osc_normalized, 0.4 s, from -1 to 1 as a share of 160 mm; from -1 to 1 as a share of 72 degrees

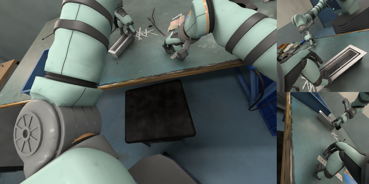R 525 287 -2, 0 2 -100, 13 99 2, 19, tips 13 17 91, 14 62 91, 5 37 62. L 496 508 35, -23 0 -97, -13 99 3, 16, tips 14 -19 90, 14 -60 91, 5 -37 62. Camera 258 63 355, 17 54 -83, 67 -68 -31

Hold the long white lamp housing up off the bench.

[0.000, 0.000, 0.000, 0.000, 0.000, 0.000, 0.49, 0.000, 0.000, 0.000, 0.000, 0.000, 0.000, 0.000, 0.000, 0.000, 0.007, 0.085, 0.225, -0.047, -0.013, 0.014, 0.58, 0.000, 0.000, 0.000, 0.000, 0.000, 0.000, 0.000, 0.000, 0.000]
